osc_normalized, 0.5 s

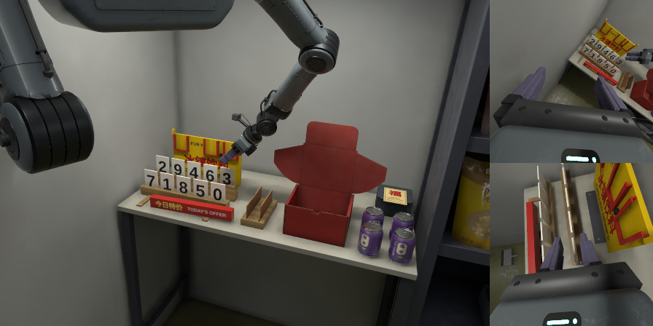R 331 -471 165, 59 35 -73, 51 -86 0, 34. L 293 98 418, 58 -50 -64, -56 -82 13, 94. Base. Camera -708 348 711, 69 -61 -39, -65 -76 4

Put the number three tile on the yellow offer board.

[0.002, 0.001, -0.183, 0.000, 0.000, 0.000, 0.28, 0.000, 0.000, 0.000, 0.000, 0.000, 0.000, -1.00, 0.000, 0.000, 0.000]
